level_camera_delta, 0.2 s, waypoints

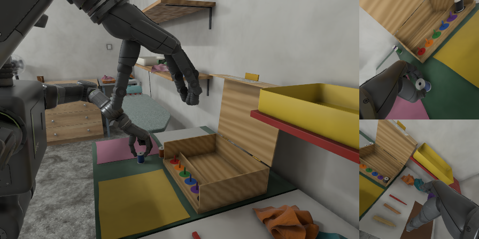R -42 84 353, 0 100 0, 93 0 37, 96, tips 15 -12 123, 21 106 124, 4 106 125, -13 107 122, -28 104 102. L -170 450 871, 1 100 0, -99 0 -12, 26, tips 15 -23 124, 24 -65 126, 6 -65 126, -10 -40 66, -22 -39 59. Base. Camera 492, 0 32 95, 100 1 0

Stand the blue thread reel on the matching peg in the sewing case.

R500500500 L500497500500500500485t500497499i499501499m500502499r500501499l500500500 B500500500
